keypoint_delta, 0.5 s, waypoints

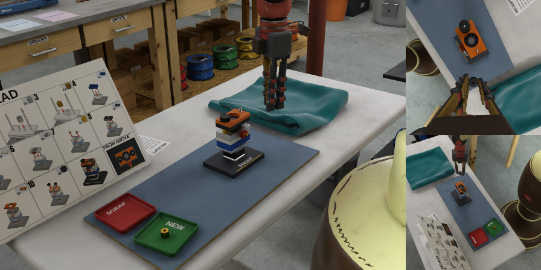R 145 471 1049, -1 100 0, -37 0 93, 23. Camera 631, -3 47 88, 100 6 0

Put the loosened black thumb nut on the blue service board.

R536566507460499513542500488
